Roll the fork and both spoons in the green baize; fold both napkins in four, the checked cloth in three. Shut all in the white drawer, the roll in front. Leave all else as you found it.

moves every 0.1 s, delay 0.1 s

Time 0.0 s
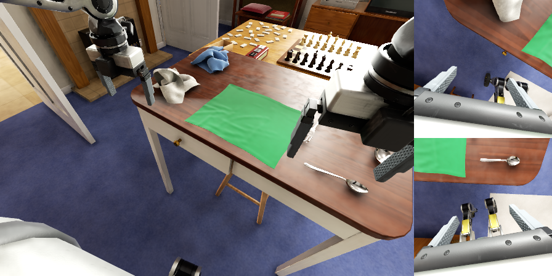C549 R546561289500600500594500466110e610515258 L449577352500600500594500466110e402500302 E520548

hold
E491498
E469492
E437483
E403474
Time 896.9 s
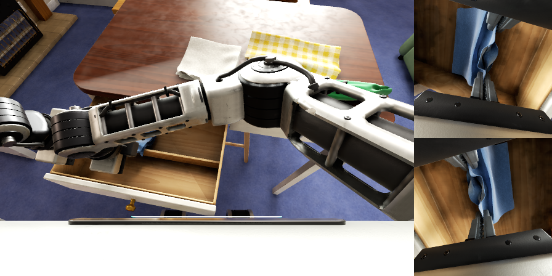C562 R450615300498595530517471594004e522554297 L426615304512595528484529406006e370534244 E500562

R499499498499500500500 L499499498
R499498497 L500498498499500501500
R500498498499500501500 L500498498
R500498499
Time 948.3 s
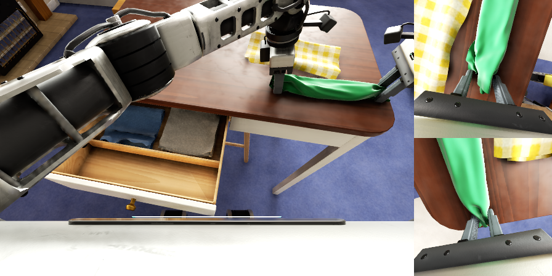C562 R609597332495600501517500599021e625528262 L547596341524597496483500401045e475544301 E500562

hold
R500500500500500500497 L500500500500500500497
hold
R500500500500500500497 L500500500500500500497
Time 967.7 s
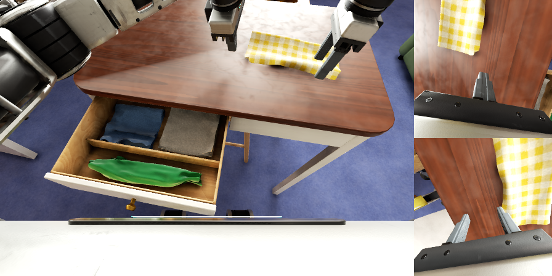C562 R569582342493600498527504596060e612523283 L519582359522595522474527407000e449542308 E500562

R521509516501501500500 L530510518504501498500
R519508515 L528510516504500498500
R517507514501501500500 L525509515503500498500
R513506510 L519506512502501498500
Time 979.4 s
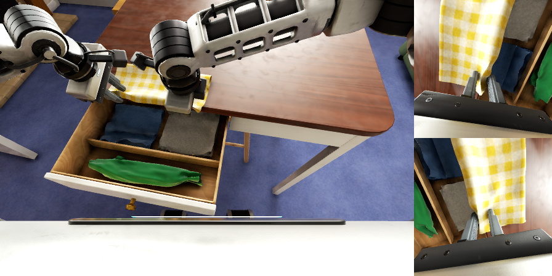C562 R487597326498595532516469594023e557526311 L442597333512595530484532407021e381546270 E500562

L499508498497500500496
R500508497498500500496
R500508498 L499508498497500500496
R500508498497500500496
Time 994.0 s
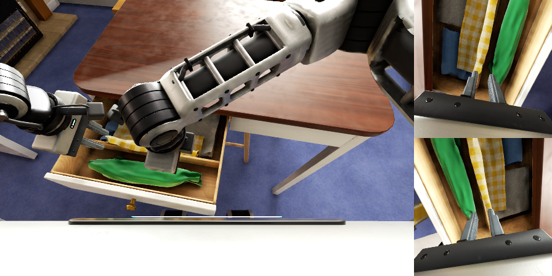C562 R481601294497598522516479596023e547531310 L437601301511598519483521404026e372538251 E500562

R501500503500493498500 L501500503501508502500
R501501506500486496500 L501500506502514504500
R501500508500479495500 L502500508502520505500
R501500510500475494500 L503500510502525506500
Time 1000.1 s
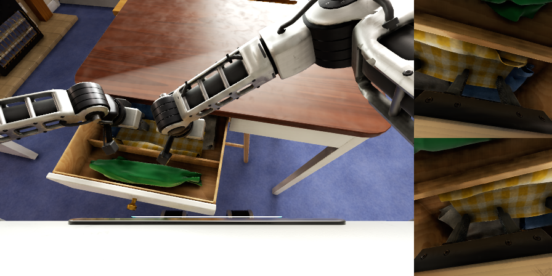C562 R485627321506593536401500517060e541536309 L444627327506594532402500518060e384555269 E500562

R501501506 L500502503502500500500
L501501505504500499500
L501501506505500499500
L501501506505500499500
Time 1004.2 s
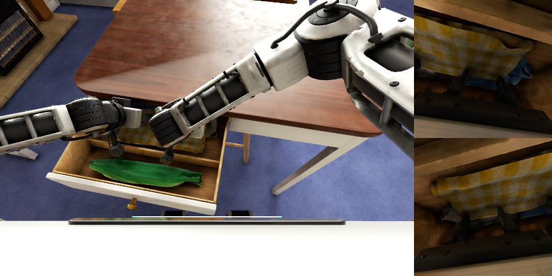C562 R486622327510582556402500518059e541540308 L446623334510582557401500516060e382557265 E500562

R496483476490505504500 L494483476489496500500
R495483476490508505500 L494483476488493498500
R496485477491511507500 L494485477489489496500
R497488480492515509500 L495488480490484494500
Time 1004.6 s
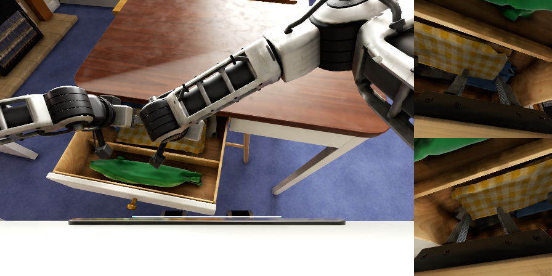C562 R485615317508589544403496526059e544537309 L443616324507589544400504509060e379551263 E500562

R498491482493520510500 L495490483490480493500
R498492484494523511500 L495491485490478492500
R498492484495524511500 L496492485491477491500
R498493484495524511500 L496493485491476491500
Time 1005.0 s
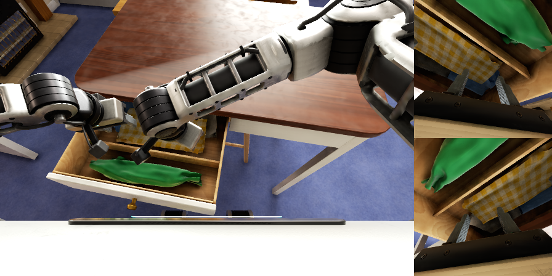C562 R484610308504595531419485556059e549540309 L441610316507595531404515475060e376547260 E500562

R498493485496524511500 L496494485492475491500
R498495486496524510500 L496495486493475492500
R499497486497525510500 L495496487493476492500
R500499487498525509500 L495498488494475492500
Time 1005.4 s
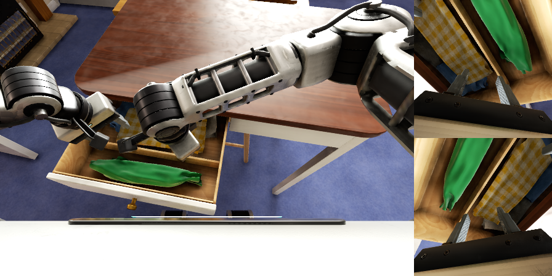C562 R483608302499597525447479582059e552546308 L439608309509597523423522440060e374544256 E500562

R500500487498525508500e503511497 L495500488494475492500
R500500487498526508500e502510497 L495500488495475492500
R500500487498526508500e503513496 L495500488495475492500
R501500489498524507500 L495500489495476492500
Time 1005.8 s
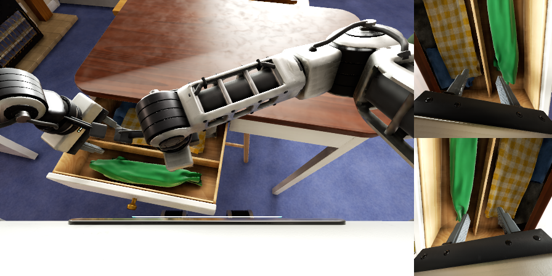C562 R483607297496597523480477595059e553549307 L437607305513597520449523417060e373542252 E500562

R501500490498521507500 L496500491496479493500
R500500493499516505500 L497500493497485495500
R500500495499510503500 L498500496498491497500
L499500498499496499500
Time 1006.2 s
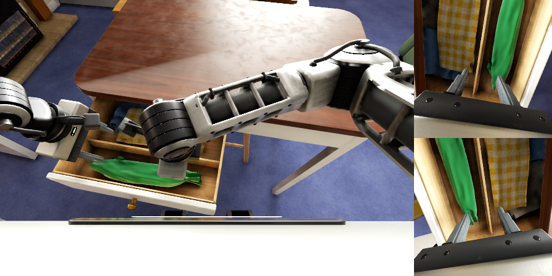C562 R483607292494597522515479597059e554555305 L435607300517597518481521404060e371537247 E500562

hold
L500501500500500500500
hold
L500500500500500500460
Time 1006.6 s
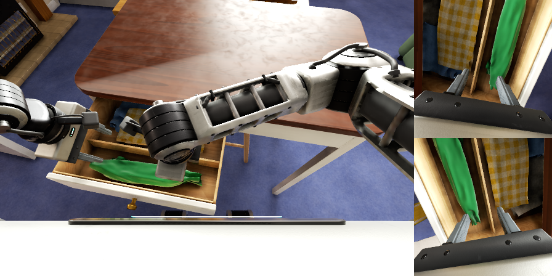C562 R483607292493597522517480596059e555555304 L435607300517597518483521404060e371537246 E500562

R503496500 L498497496499500499460
R506491500 L495494491498500497460
R511482502500501499500 L490491483498501495479
R516476503 L487488476497502493500
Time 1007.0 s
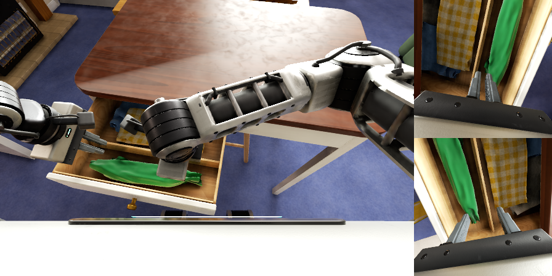C562 R485604292494597522517480596059e557553305 L433606297520597516484520403000e369530242 E500562

R521473504500500499500 L486488472496502492500
R525474507499500499500 L486490472497502491500e504462468
R528478509499500498500e528480502 L487494473498502492500e507466470
R530481511499500498500e531473502 L488498475499501493500
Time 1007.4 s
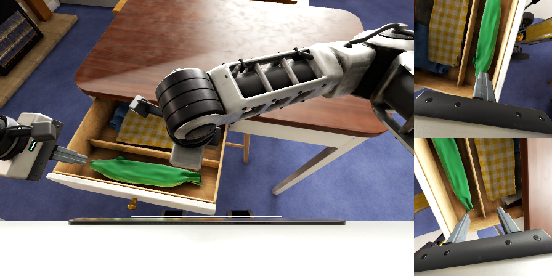C562 R493594294495598521517480596059e563549306 L428601287530595512483517403000e370517231 E500562

R531482511498501498500e533474499 L489501475498501494500
R531483512 L489501477499501495500
R530486512498500498500 L490503480499501496500
R530488512498500498500 L493505484499501497500
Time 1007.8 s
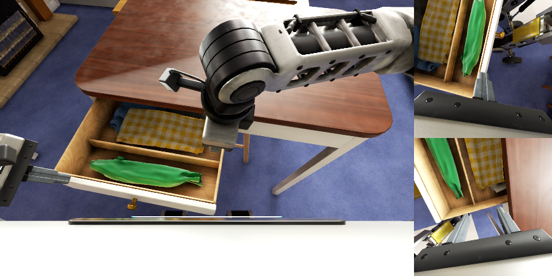C562 R508586299497598519517482597059e581538305 L423601275540591510483518403000e374505221 E500562

R529490513498501498500 L495507490500501498500
R529492512498501498500 L497509495
R528493512498500498500 L498511497501500500500
R527494512498500498500 L499511498501500501500
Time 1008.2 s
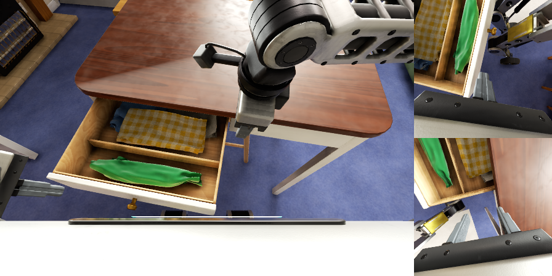C562 R521581305500599516517484597059e594535299 L421605272542590510483518403000e374505221 E500562

R524495511498500498500 L499510499
R522497509 L500509501501500501500
R520498508 L500509503
R518498507 L500509503501500501500
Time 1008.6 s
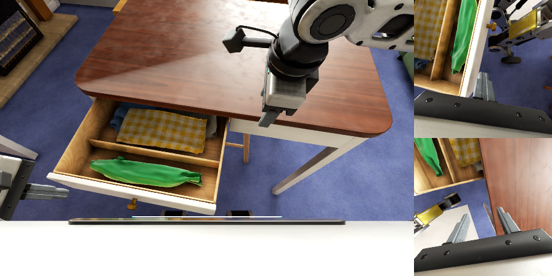C562 R531580309502599514517486598059e602533293 L421609271541590511483520403000e373507223 E500562

R516498507 L500509503
R514498506500501499500 L500508503
R510499504 L500505502501499500500
R506499503 L500503501
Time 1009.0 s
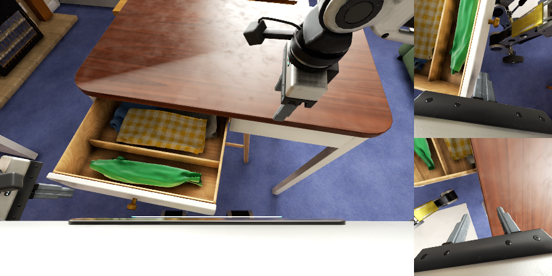C562 R537579312502599514517486598059e606533290 L421612273541591512483520404000e372509225 E500562

R503500502 L500502500500500501500
hold
hold
R500500499
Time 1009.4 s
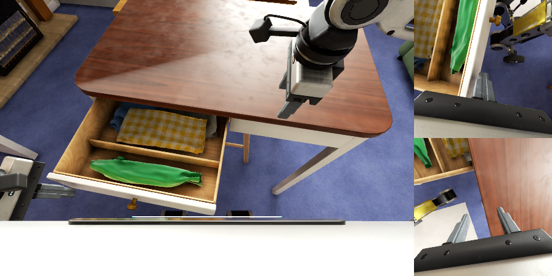C562 R539579313503599514517486597059e607533289 L420613273540591512483521404000e372510226 E500562

hold
L500500501
L501500503
L501500505501500500500
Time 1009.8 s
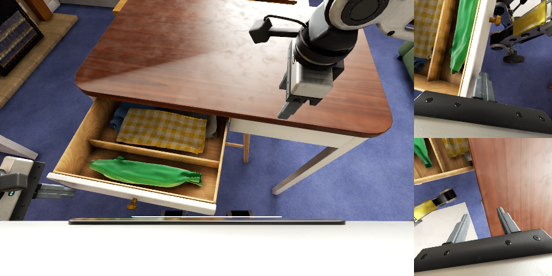C562 R539579312503599514517486597059e607533289 L421613273540591512483521404000e371510226 E500562

L501500506502500501500
L501500508
L502501511502499502500
L503501515503499503500
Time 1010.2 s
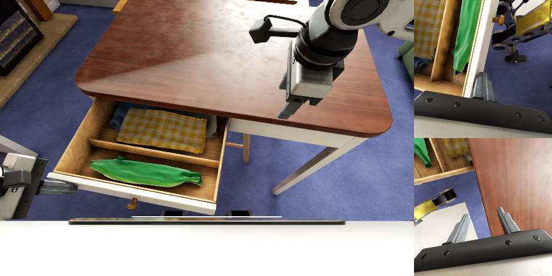C562 R539579312503599514517486597059e607533289 L421613275539591514483522404000e371511227 E500562

L503501516503499503500
L503501518504499503500
L504501521505499504500
L504501523505498504500
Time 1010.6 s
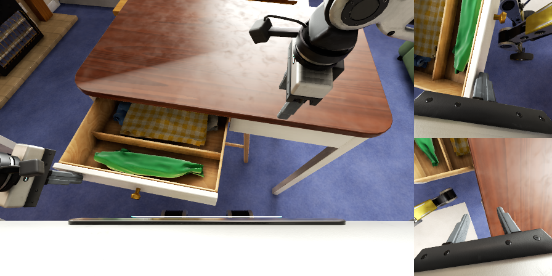C562 R539579312503599514517486597059e607533289 L422614283534592520483526405000e370517230 E500562

L504500524505498504500
L504501523505499504500
L504501523505499503500
L504502523506499503500
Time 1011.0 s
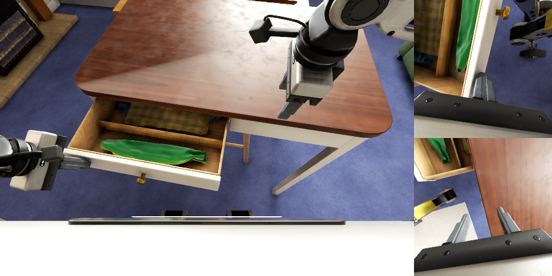C562 R539579312503599514517486597059e607533289 L424614293527592527484532407000e369523235 E500562

L505502524506499502500
L505503524506499502500
L505503524507499501500
L504503523507499501500
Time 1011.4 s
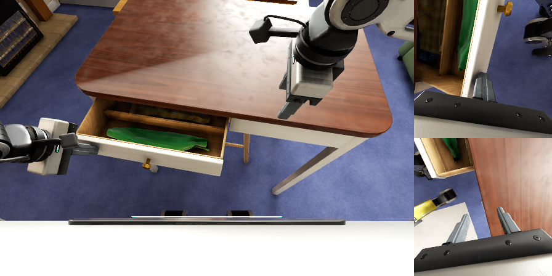C562 R539579312503599514517486597059e607533289 L426615303523591536484540410000e369530240 E500562

L504503523506499501500
L504503523506499501500
L504502523506499501500
L504502522506499501500
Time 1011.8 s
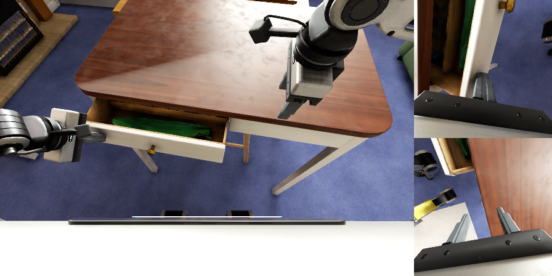C562 R539579312503599514517486597059e607533289 L427616312521587544485547413000e370534244 E500562

L504503522506499500500
L503503521505499499500
L503502521505500499500
L503502520505500500500
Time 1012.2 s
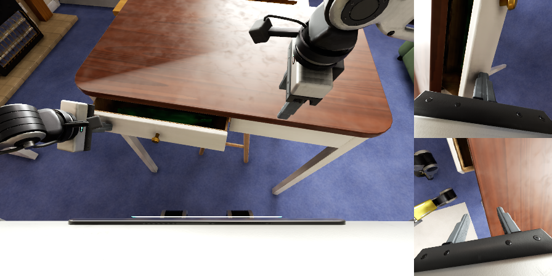C562 R539579312503599514517486597059e607533289 L429617322521583552486555418000e372541249 E500562

L503502518505500500500
L503502515504500500500
L502501513503500500500
L502501511
